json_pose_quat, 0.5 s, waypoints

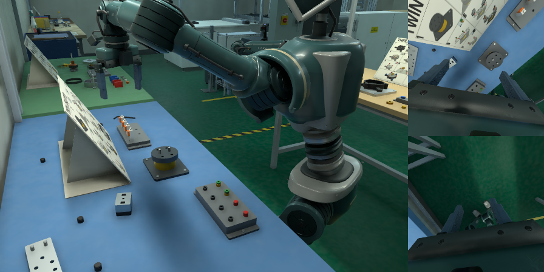R 523 -338 107, 1 1 -100, -50 -87 -1, 58. L 441 370 290, 0 0 -100, 0 -100 0, 110. Base. Camera -315 910 556, 58 -70 -42, -77 -64 1
{"right": {"position": [0.523, -0.338, 0.107], "rotation": [0.004, -0.966, 0.258, -0.002], "gripper": 0.058}, "left": {"position": [0.441, 0.370, 0.290], "rotation": [0.000, -1.000, -0.001, 0.000], "gripper": 0.110}, "base": [0.000, 0.000, 0.000]}

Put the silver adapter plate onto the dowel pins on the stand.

{"right": {"position": [0.522, -0.338, 0.107]}, "left": {"position": [0.367, 0.502, 0.184], "rotation": [0.003, -0.999, 0.043, 0.000], "gripper": 0.074}}
